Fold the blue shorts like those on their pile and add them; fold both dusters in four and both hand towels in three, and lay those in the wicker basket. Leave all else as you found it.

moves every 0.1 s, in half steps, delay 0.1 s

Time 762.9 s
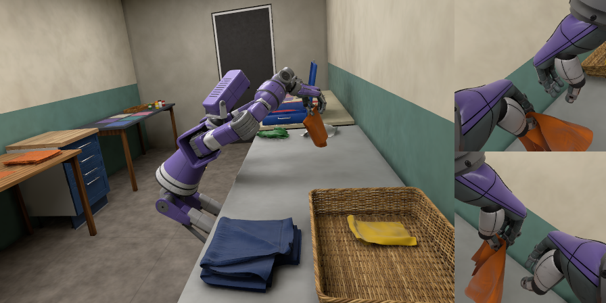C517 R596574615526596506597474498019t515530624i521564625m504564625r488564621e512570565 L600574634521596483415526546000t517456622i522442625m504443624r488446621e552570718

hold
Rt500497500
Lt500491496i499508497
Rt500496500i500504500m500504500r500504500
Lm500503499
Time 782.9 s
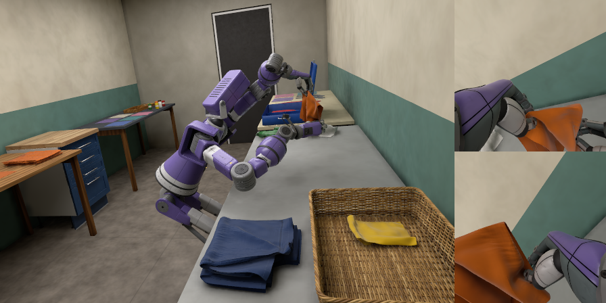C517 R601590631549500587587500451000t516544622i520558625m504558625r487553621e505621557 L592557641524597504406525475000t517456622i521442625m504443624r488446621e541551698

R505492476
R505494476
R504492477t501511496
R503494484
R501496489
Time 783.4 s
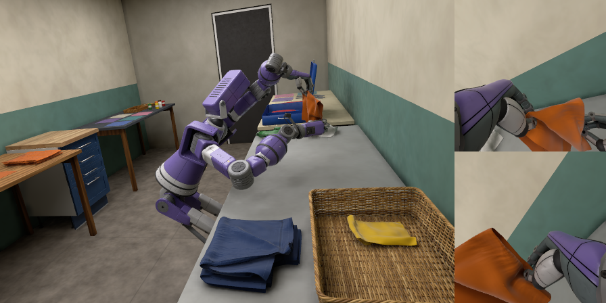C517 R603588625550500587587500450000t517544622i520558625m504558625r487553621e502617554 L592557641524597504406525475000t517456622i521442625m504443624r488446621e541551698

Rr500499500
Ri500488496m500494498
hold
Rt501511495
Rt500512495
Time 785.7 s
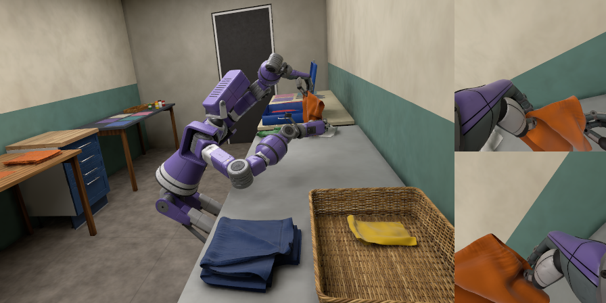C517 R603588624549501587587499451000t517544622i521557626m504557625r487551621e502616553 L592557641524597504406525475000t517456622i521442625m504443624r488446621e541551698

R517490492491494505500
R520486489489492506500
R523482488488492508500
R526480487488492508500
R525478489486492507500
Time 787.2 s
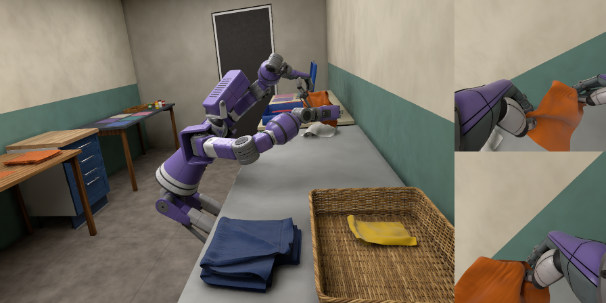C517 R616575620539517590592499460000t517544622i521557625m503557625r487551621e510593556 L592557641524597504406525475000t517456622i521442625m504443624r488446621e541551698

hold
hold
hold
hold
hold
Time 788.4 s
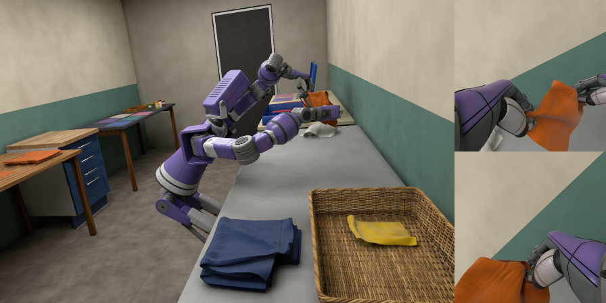C517 R616575620539517590592499460000t517544622i521557625m503557625r487551621e510593556 L592557641524597504406525475000t517456622i521442625m504443624r488446621e541551698

R491516505504502500500
R489520510504502500500
R488522512505502498500
R486524511506504496500
R486526511505504498500
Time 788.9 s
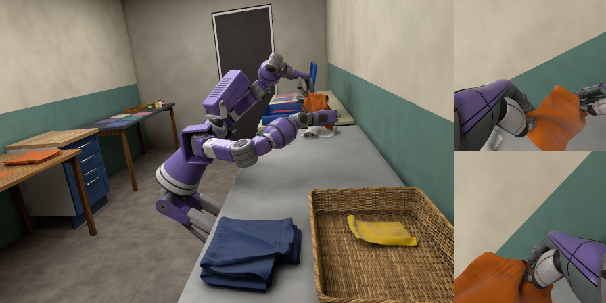C517 R613580621541513590591500458000t517544622i521557626m503557625r487551621e508595555 L592557641524597504406525475000t517456622i521442625m504443624r488446621e541551698

R486524516505504498500
R486522516505504498500
R485522518506504496500
R485520518506504496500
R486520520505502498500
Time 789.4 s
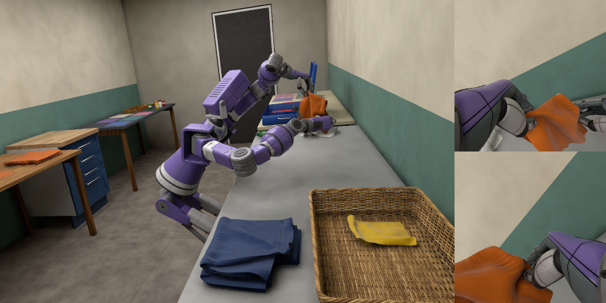C517 R609586625545508589589500455000t517544622i521557626m503557625r487551621e506604554 L592557641524597504406525475000t517456622i521442625m504443624r488446621e541551698

R486520522505502498500
R486516522506504496500
R488516521506504496500
R489514519505504498500
R492510518
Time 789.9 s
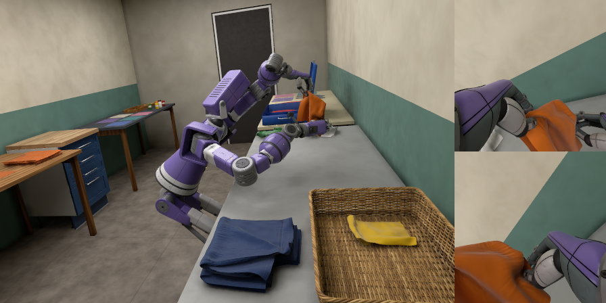C517 R606590631548502588588500452000t517544622i521557626m503557625r487551621e507615556 L592557641524597504406525475000t517456622i521442625m504443624r488446621e541551698

R495506511503502499500
R497504507t500511496i499489496
R497502503t500508497i499491497m501495498
Rt500506498i499492497m501496498
Rt499503499i500494498m501497499r500502500
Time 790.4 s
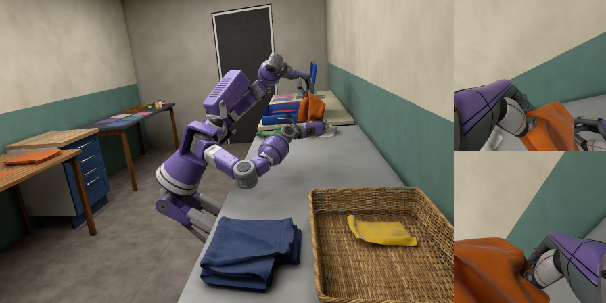C517 R604591633549500587587500451000t517543622i521557626m504557625r487551621e507619558 L592557641524597504406525475000t517456622i521442625m504443624r488446621e541551698

R499500502t499496501i500499499m500500499r500506500
Rt498491502i500503500m500503500r500509500
Rt499490502
hold
Ri500503500m500502500r500503500
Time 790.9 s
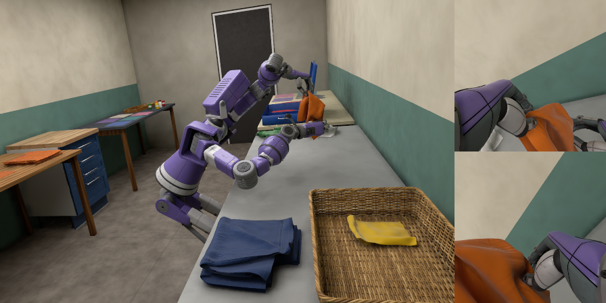C517 R604591633549500587587501451010t515535624i521560625m504560625r487560621e507619558 L592557641524597504406525475000t517456622i521442625m504443624r488446621e541551698

R497500501t500497500m500503500
Rt500498500m500502500r500502500
hold
Rt500498500i500502500m500502500r500503500
hold
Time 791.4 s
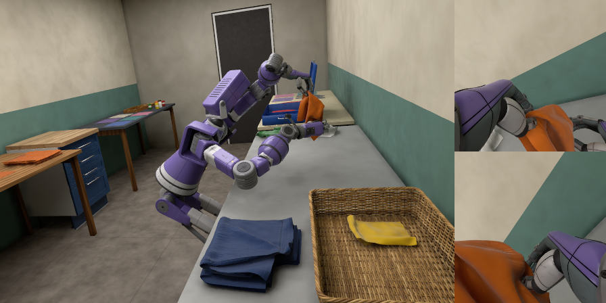C517 R604591633549500587587501451016t515531624i521562625m504562625r487563621e507620558 L592557641524597504406525475000t517456622i521442625m504443624r488446621e541551698

Ri500502500
hold
Rt500497500i500503500m500502500r500502500
R499500502i500502500
Rt500498500m500502500
hold
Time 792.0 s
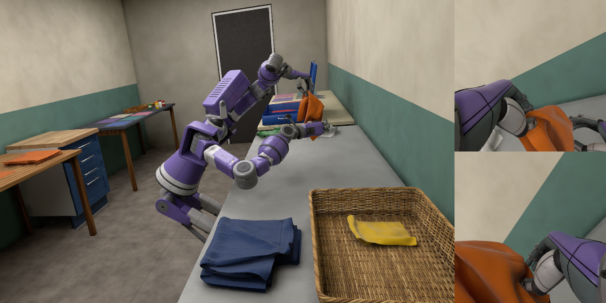C517 R604591633549500587587501451023t515527624i521566625m504566625r487567621e507620558 L592557641524597504406525475000t517456622i521442625m504443624r488446621e541551698

hold
hold
hold
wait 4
R497502497
R497502492t500499500i500501500m500501500r500501500
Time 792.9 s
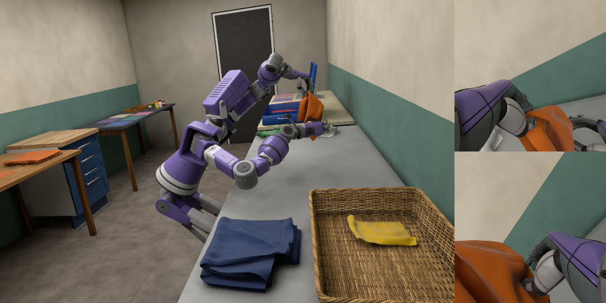C517 R604591633549500587587501451024t515527624i521566625m504566625r487567621e507620558 L592557641524597504406525475000t517456622i521442625m504443624r488446621e541551698

R495504487
R491506481t500498500i500502500m500502500r500501500
R488510473m500501500e472494479
R486512469t500498500i500502500m500502500r500502500
R486514469m500501500
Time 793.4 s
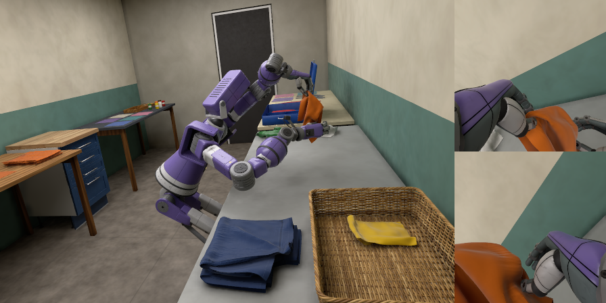C517 R602592629549500587587501451027t515526624i521568625m504568625r487568621e503619555 L592557641524597504406525475000t517456622i521442625m504443624r488446621e541551698

R483516470498500499500t500498500i500502500m500502500r500502500
R483516470496498500500i500501500m500501500
R482516472493496501500i500502500m500502500r500502500
R481518474489494506500i500501500m500501500
R480518476486492507500t501498500i500502500m500502500
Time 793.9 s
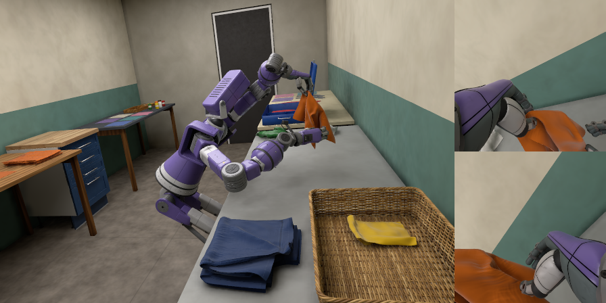C517 R598597621548503588588499452031t514524624i521570625m504570625r487571621e495617549 L592557641524597504406525475000t517456622i521442625m504443624r488446621e541551698

R478518477485490509500i500501500m500501500
R479518479485492509500t500498500i500501500m500501500r500501500
R482516483486492507500t500499500
R483514488489494506500
R488510492494496504500
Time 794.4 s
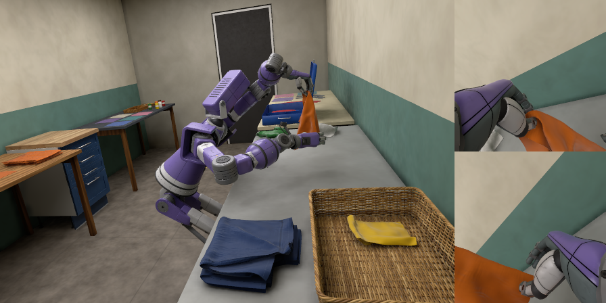C517 R592602615541517590591499458035t515522624i521572625m504572625r487572621e487606544 L592557641524597504406525475000t517456622i521442625m504443624r488446621e541551698

R492506494497498503500
hold
hold
hold
hold
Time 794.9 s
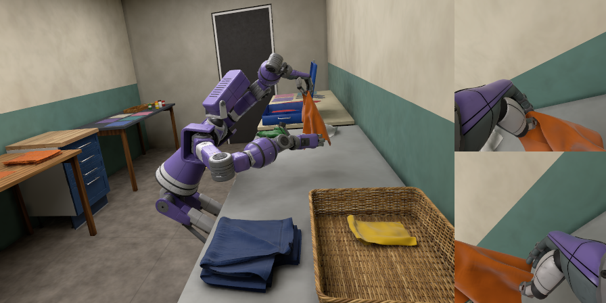C517 R590603614539521590592500460035t515522624i521572625m504572625r487572621e485603543 L592557641524597504406525475000t517456622i521442625m504443624r488446621e541551698

hold
hold
hold
hold
hold
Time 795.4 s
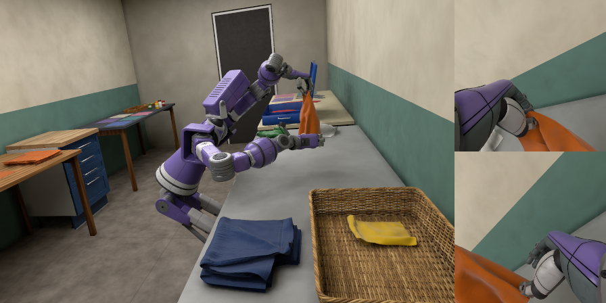C517 R590603614539521590592500460035t515522624i521572625m504572625r487572621e485603543 L592557641524597504406525475000t517456622i521442625m504443624r488446621e541551698

hold
hold
hold
hold
hold
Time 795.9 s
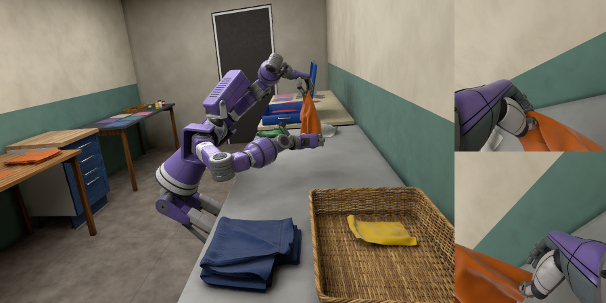C517 R590603614539521590592500460035t515522624i521572625m504572625r487572621e485603543 L592557641524597504406525475000t517456622i521442625m504443624r488446621e541551698

hold
hold
hold
hold
hold
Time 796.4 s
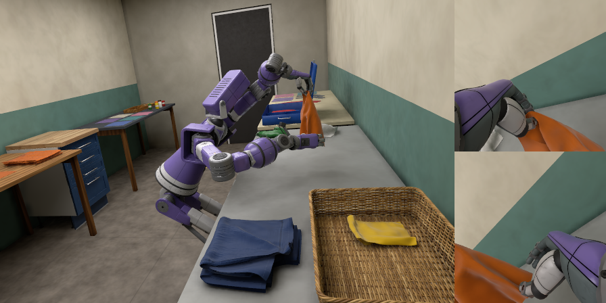C517 R590604614539521590592500460035t515522624i521572625m504572625r487572621e485603543 L592557641524597504406525475000t517456622i521442625m504443624r488446621e541551698

hold
hold
hold
hold
hold
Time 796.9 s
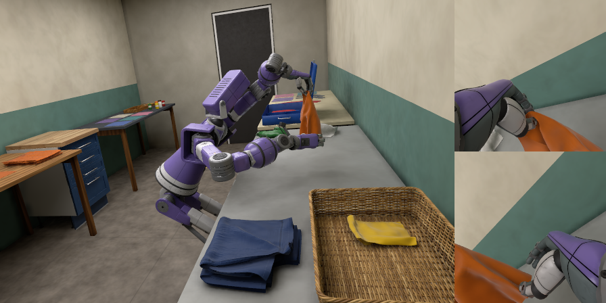C517 R590604614539521590592500460035t515522624i521572625m504572625r487572621e485603543 L592557641524597504406525475000t517456622i521442625m504443624r488446621e541551698

hold
hold
hold
hold
hold
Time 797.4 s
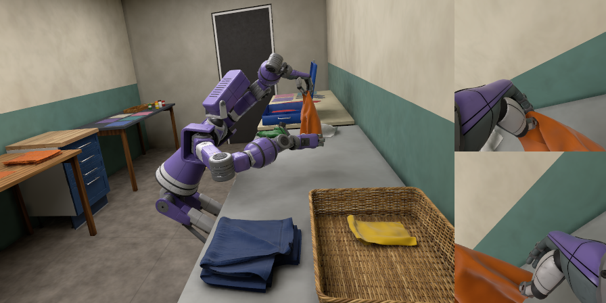C517 R590604614539521590592500460035t515522624i521572625m504572625r487572621e485603543 L592557641524597504406525475000t517456622i521442625m504443624r488446621e541551698

hold
hold
hold
hold
hold
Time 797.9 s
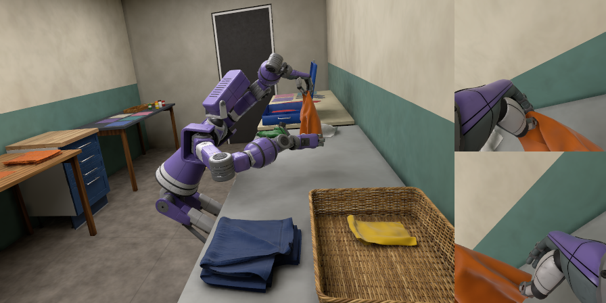C517 R590604614539521590592500460035t515522624i521572625m504572625r487572621e485603543 L592557641524597504406525475000t517456622i521442625m504443624r488446621e541551698

hold
hold
hold
hold
hold
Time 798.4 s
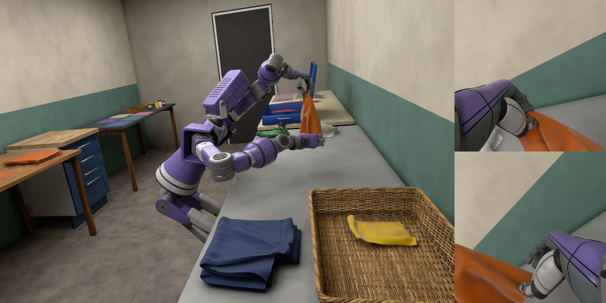C517 R590603614539521590592500460035t515522624i521572625m504572625r487572621e485603543 L592557641524597504406525475000t517456622i521442625m504443624r488446621e541551698

hold
hold
hold
hold
hold
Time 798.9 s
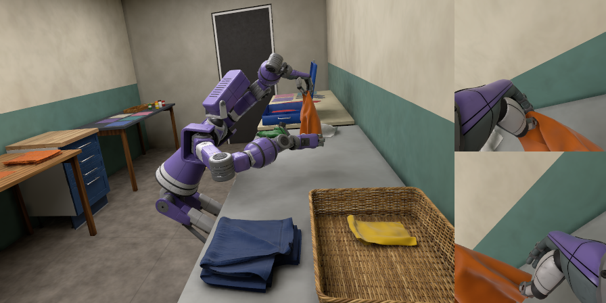C517 R590604614539521590592500460035t515522624i521572625m504572625r487572621e485603543 L592557641524597504406525475000t517456622i521442625m504443624r488446621e541551698

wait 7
R499500497497500501500
R496498494495498502500
R491496485489498504500
R487492476484498506500
R484490468479500508500
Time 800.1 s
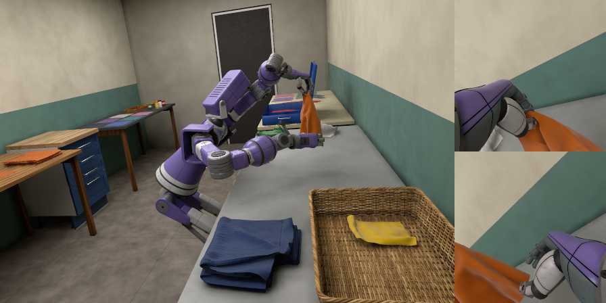C517 R589603612538527589592500461035t515522624i521572625m504572625r487573621e484601542 L592557641524597504406525475000t517456622i521442625m504443624r488446621e541551698

R483490466475500511500
R480490462473498512500
R479490464473496512500
R479490464473498512500
R479490468472498513500
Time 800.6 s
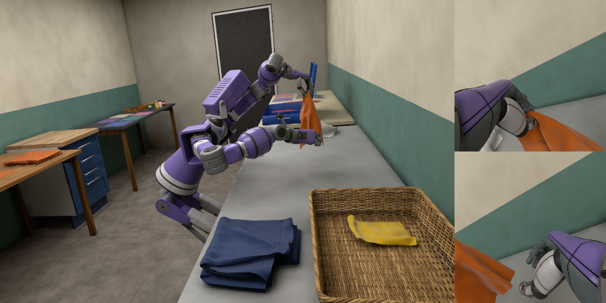C517 R584602602533549580593499462035t515522624i521572625m504572625r487573621e479595541 L592557641524597504406525475000t517456622i521442625m504443624r488446621e541551698

R478492470470498513500
R480494471471498511500
R481496474473496510500
R482496476472494509500
R481496478470492508500
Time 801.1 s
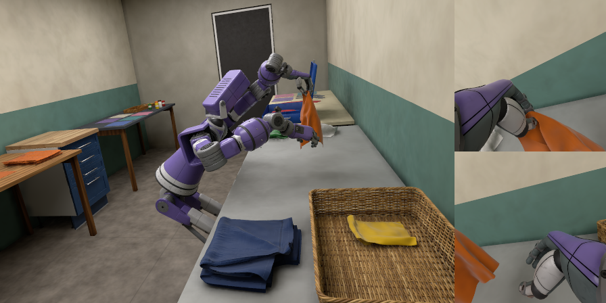C517 R578601594526571565593499464035t515522624i521572625m504572625r487573621e477591541 L592557641524597504406525475000t517456622i521442625m504443624r488446621e541551698

R481496480471492506500
R482498481473492505500e499486502
R482498481472492505500e501484503
R482500483471492506500e501484503
R481502485471492506500
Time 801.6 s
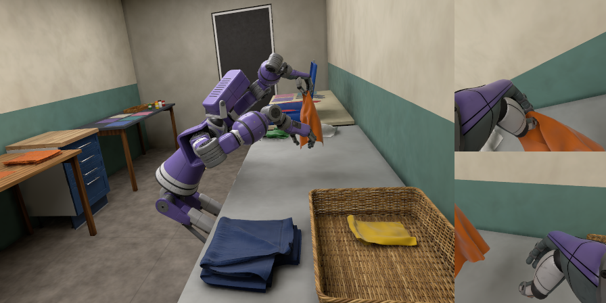C517 R573601587518587545596495472035t515522624i521572625m504572625r487573621e477588541 L592557641524597504406525475000t517456622i521442625m504443624r488446621e541551698

R481502485471492506500
R481502485471490506500
R480502486471490506500
R481502489472492505500
R482504492472492505500
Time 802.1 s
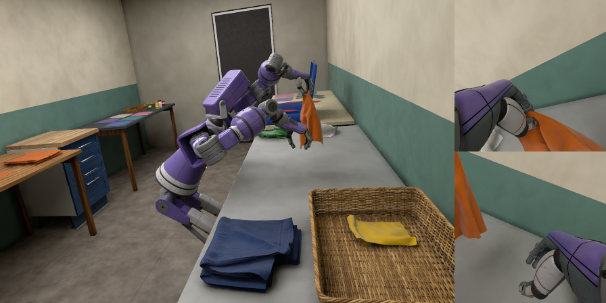C517 R568602583510597522598494481035t515522624i521572625m504572625r487573621e478585542 L592557641524597504406525475000t517456622i521442625m504443624r488446621e541551698

R482504492472492505500
R485504493475492506500
R489504495482494505500
R492504498488496503500
R494502499493498501500
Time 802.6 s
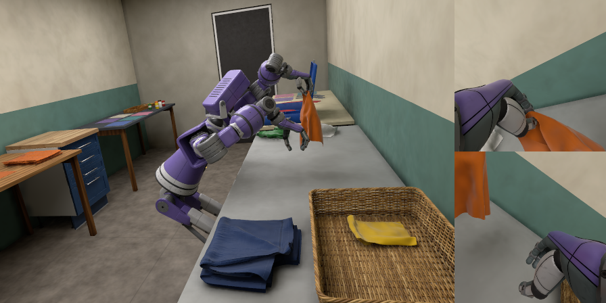C517 R564603580506600501599495489035t515522624i521572625m504572625r487573621e478584542 L592557641524597504406525475000t517456622i521442625m504443624r488446621e541551698

R497500501496500500500
R500500500
hold
hold
L496500498
L494502499
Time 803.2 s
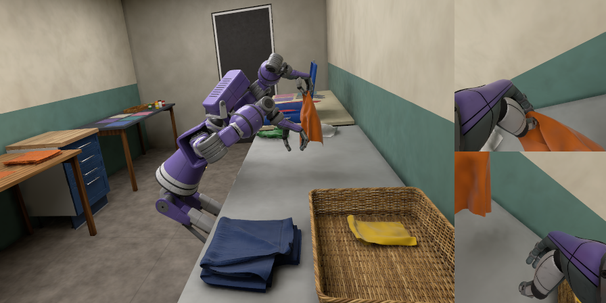C517 R563603580505600498599494489035t515522624i521572625m504572625r487573621e479583542 L592557641524597504406525475000t517456622i521442625m504443624r488446621e541551698

L487504499499500502500
L483508499497502503500
L477510496497502503500e501498512
L473512496497502503500e500498513
L469514495496500505500
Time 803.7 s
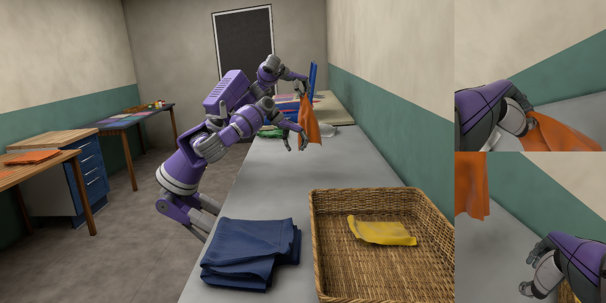C517 R563603580506600498599494489035t515522624i521572625m504572625r487573621e479583542 L588559640523597502406523475000t517456622i521442625m504443624r488446621e541551699

L471516496496500505500
L473516496496502505500
L473516496496502505500
L473518496496502505500e502500510
L473520496496502505500e499496511
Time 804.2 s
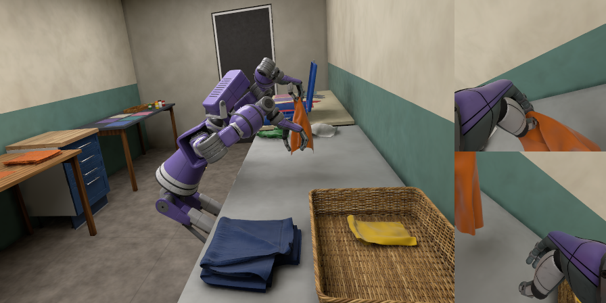C517 R563603580506600498599494489035t515522624i521572625m504572625r487573621e479583542 L580563639520598498405519476000t517456622i521442625m504443624r488446621e543553702

L475518497e501500512
L477518498497500503500e502502510
L477520498496502505500e504504511
L476522500496502505500e506506511
L478522501496502505500e504504511
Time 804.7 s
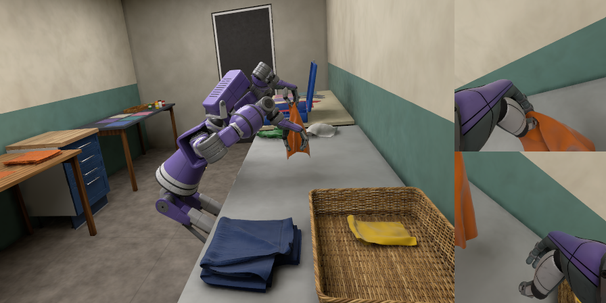C517 R563603580505600498599494489035t515522624i521572625m504572625r487573621e479583542 L573568638517598494404515477000t517456622i521442625m504443624r488446621e543553705

L478522501496502505500e500498513
L478522501e496492514
L478524501e496494509
L478528501
L477528503
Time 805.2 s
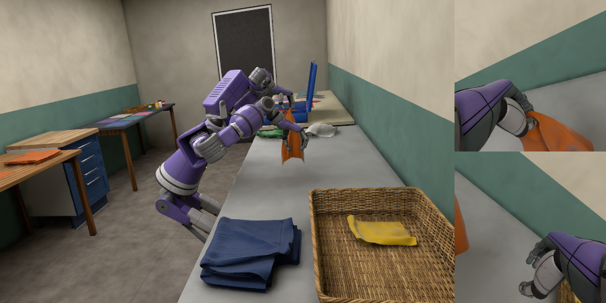C517 R563603580505600498599494489035t515522624i521572625m504572625r487573621e479584542 L567576638514599492403512477000t517456622i521442625m504443624r488446621e543553708

L477528503
L479530502
L485530500
L488526501
L494522504
